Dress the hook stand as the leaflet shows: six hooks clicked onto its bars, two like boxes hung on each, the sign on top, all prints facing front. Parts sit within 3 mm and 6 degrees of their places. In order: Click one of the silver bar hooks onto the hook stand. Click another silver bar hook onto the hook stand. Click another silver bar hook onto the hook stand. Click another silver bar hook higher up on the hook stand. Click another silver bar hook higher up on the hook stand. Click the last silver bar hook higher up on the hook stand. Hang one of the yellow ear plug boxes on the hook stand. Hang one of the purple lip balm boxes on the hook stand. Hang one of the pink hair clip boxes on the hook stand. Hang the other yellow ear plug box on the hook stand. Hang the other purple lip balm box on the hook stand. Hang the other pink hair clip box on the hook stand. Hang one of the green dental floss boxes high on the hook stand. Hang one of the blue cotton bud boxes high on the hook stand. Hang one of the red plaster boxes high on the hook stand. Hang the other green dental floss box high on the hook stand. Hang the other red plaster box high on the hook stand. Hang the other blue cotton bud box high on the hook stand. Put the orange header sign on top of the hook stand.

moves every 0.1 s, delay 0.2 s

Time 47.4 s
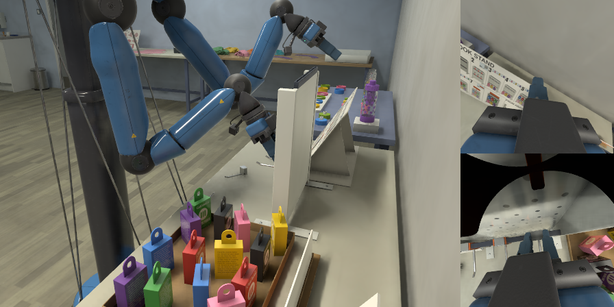C522 R534592466553582477460500408023e438584459 L587530535580558483492482402000e502566552

R503495498500500500492
R506494497
R507497497
R505499498
hold
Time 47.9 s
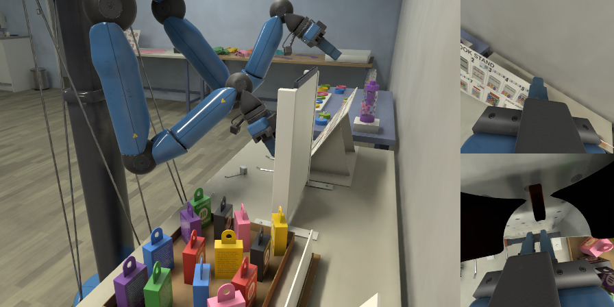C522 R536591465553582477460500408016e439584459 L587530535580558483492482402000e502566552

hold
R499499500500500500485
hold
hold
hold
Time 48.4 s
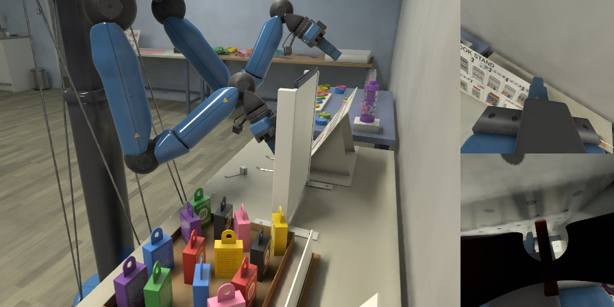C522 R537590465553582477460500408008e440584459 L587530535580558483492482402000e502566552

R500501500
R500503500
R500506500
R500507500
R500507500
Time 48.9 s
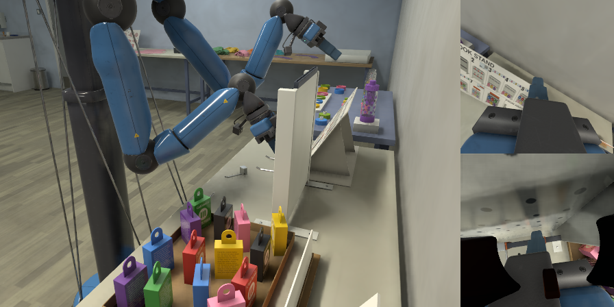C522 R537591465553582477460500408000e440584459 L587530535580558483492482402000e502566552

R499511500
R499514500
R499515500
R500515500500500503500
hold
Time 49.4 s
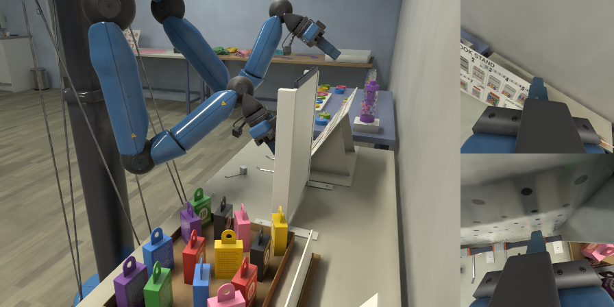C522 R537592465555580477460501408000e438584459 L586530535580558483492482402000e502566552

hold
R496500502
R491487504
R483481509502498501500
R472487515504494499500
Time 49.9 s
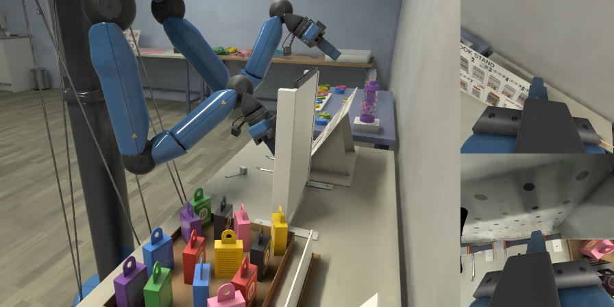C522 R535590466553582477460500408000e439584459 L587530535579558483492482402000e502566552

R464503522507489498500
R460517526510485498500
R459525526512484499500
R460526525513485499500
R465524523512488500500
